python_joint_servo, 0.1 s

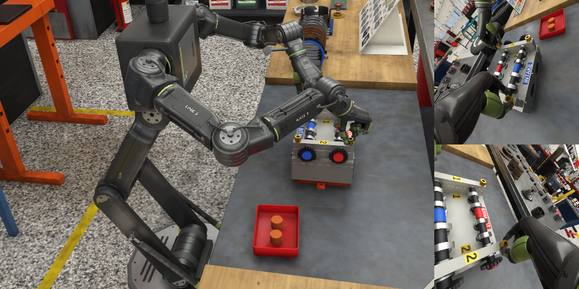R joints 69 31 -61 80 69 -67 -2, 598 -107 170, 0 -1 -100, 72 69 -1, 4, tips 13 33 124, 16 60 125, 6 44 66, -9 40 58, -21 40 53. L joints 50 42 -47 119 60 -78 13, 448 109 169, 0 0 -100, -69 72 0, 2, tips 15 -35 123, 18 -60 125, 7 -43 66, -10 -40 58, -21 -40 53. Torso joints 463. Base. Camera 559 -1371 1026, -23 79 -57, 97 22 -7
right.servo_j([1.199, 0.541, -1.066, 1.404, 1.211, -1.166, -0.034])
right.gripper.move(0.004)
right.move_thumb(0.013, 0.033, 0.124)
right.move_index(0.016, 0.060, 0.125)
right.move_middle(0.006, 0.044, 0.066)
right.move_ring(-0.009, 0.040, 0.058)
right.move_little(-0.021, 0.040, 0.053)
left.servo_j([0.865, 0.734, -0.815, 2.071, 1.053, -1.367, 0.232])
left.gripper.move(0.002)
left.move_thumb(0.015, -0.035, 0.123)
left.move_index(0.018, -0.060, 0.125)
left.move_middle(0.007, -0.043, 0.066)
left.move_ring(-0.010, -0.040, 0.058)
left.move_little(-0.021, -0.040, 0.053)
torso.move(0.463)
base.move(0.000, 0.000, 0.000)

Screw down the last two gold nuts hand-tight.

right.servo_j([1.187, 0.526, -1.096, 1.533, 0.887, -1.271, 0.551])
right.gripper.move(0.000)
right.move_thumb(0.017, 0.036, 0.123)
right.move_index(0.017, 0.055, 0.123)
right.move_middle(0.006, 0.044, 0.064)
right.move_ring(-0.009, 0.041, 0.057)
right.move_little(-0.021, 0.041, 0.053)
left.servo_j([0.904, 0.736, -0.816, 1.929, 1.350, -1.329, -0.253])
left.gripper.move(0.000)
left.move_thumb(0.018, -0.051, 0.117)
left.move_index(0.019, -0.043, 0.118)
left.move_middle(0.007, -0.044, 0.064)
left.move_ring(-0.010, -0.041, 0.057)
left.move_little(-0.021, -0.041, 0.052)
